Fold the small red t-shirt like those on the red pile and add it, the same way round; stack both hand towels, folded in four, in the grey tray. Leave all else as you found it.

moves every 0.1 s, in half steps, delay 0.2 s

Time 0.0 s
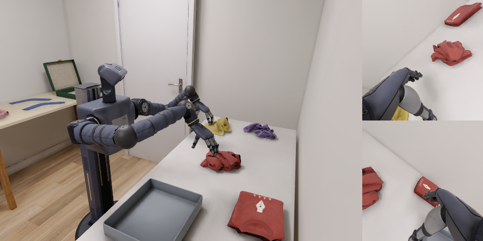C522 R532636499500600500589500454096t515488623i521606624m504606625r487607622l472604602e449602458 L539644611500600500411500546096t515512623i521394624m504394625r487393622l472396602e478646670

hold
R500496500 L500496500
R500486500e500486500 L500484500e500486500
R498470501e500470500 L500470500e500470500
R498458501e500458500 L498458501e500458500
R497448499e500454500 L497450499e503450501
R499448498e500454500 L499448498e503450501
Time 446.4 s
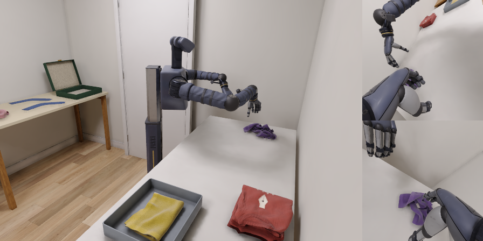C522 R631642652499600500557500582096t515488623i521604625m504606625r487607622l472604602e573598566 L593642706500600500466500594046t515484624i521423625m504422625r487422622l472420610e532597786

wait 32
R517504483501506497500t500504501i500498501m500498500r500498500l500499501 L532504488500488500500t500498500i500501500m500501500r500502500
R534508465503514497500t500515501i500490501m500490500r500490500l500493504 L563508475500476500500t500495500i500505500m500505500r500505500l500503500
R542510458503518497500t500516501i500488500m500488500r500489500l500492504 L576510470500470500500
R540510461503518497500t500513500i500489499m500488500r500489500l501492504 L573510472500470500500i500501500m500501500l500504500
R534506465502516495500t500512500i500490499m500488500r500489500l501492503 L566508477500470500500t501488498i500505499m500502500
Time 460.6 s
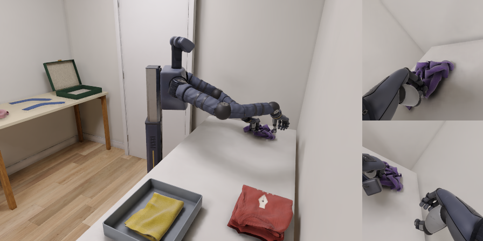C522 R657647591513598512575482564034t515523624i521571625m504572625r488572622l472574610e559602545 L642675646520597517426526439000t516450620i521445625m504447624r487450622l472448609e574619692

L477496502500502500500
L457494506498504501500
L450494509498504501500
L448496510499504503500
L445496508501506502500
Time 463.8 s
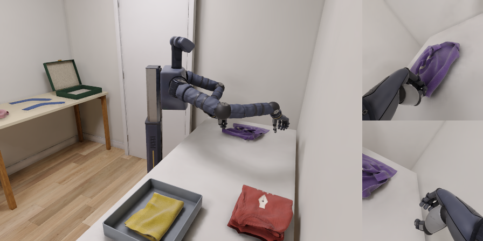C522 R655647593513599511573483567036t515522624i521572626m504573625r488573622l472575610e558602544 L584675658518598510413521454000t516450620i521444626m504448624r487451622l472449609e579611714

R441510557493466505500l500506500
R446514555495466504500l499505499
R450518554495466504500
R453520550495466504500e509504512
R457522549493468505500
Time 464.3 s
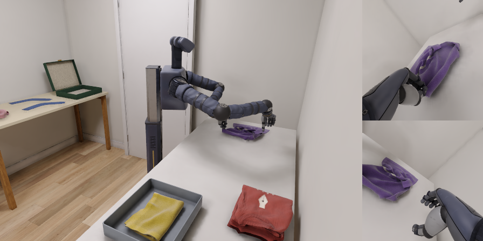C522 R640650608507599508549489587060t515510624i521584625m504584625r488585622l472586609e558605544 L584675658518598510413521454000t516450620i521444626m504448624r487451622l472449609e579611714

R462522547493468503500
R465526543494466502500
R470526539495466504500
R473526536495468504500
R477528535493468503500
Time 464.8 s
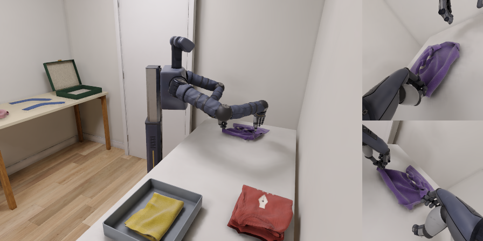C522 R629657620502600504520496598060t515510624i521584625m504584625r488585622l472587609e562607550 L584675658518598510413521454000t516450620i521444626m504448624r487451622l472449609e579611714

R481530533493468503500
R485534534493476503500
R487540533492486501500
R491544527491490499500e512508525
R495542519491492499500
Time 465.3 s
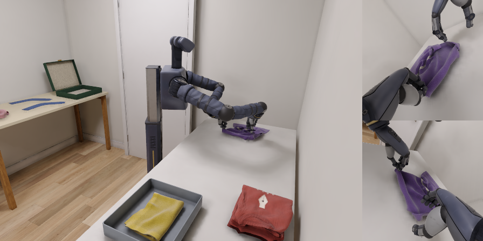C522 R624666629499600497496503600060t515510624i521584625m504584625r488585622l472587609e566610559 L584675658518598510413521454000t516450620i521444626m504448624r487451622l472449609e579611714

R497536510493496498500
R501530502494498500500
R504524499496500500500
R506518498496500500500
R511512489497502499500
